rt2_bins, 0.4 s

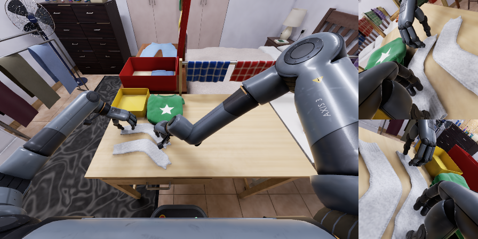R 460 84 806, 2 1 -100, 75 67 2, 39, tips 17 19 123, 26 75 125, 6 75 124, -15 76 121. L 528 285 805, 1 -4 -100, -14 99 -4, 40, tips 17 -19 124, 26 -75 125, 6 -75 125, -15 -75 121. Base. Head 0 50. Camera 127 0 1349, 64 0 -77, 0 -100 0

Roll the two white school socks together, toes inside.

0 128 128 123 128 128 128 149 128 128 128 128 128 128 128 128 128 128 128 128 128 128 123 128 128 128 149 128 128 128 128 128 128 128 128 128 128 128 128 128 128 128 128 128
